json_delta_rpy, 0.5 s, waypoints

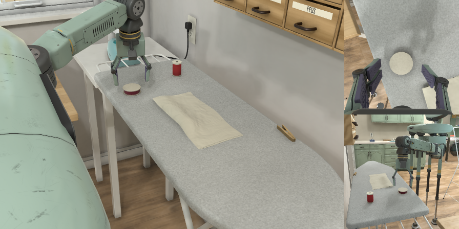R 725 -534 933, 17 -5 -98, -28 -96 0, 86. Camera -326 -158 1429, 78 -39 -49, -44 -90 1

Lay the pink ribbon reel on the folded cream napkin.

{"arm": {"position": {"x": 5.0, "y": -1.3, "z": -30.4}, "rotation": {"roll": -0.1, "pitch": 0.0, "yaw": 0.1}}}
